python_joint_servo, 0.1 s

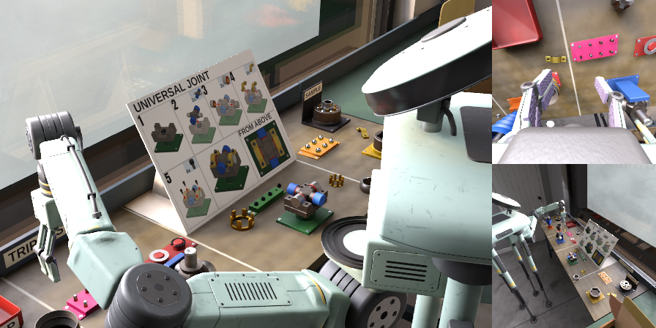R joints -45 106 74 92 -108 -105 -17, 730 -34 146, -1 -1 -100, -58 -81 1, 74. Torso joints 619. Base. Camera 236 847 876, 17 -86 -49, -98 -20 0
arm.servo_j([-0.784, 1.854, 1.284, 1.610, -1.885, -1.835, -0.289])
arm.gripper.move(0.074)
torso.move(0.619)
base.move(0.000, 0.000, 0.000)

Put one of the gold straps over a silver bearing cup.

arm.servo_j([-0.802, 1.808, 1.327, 1.550, -1.811, -1.808, -0.171])
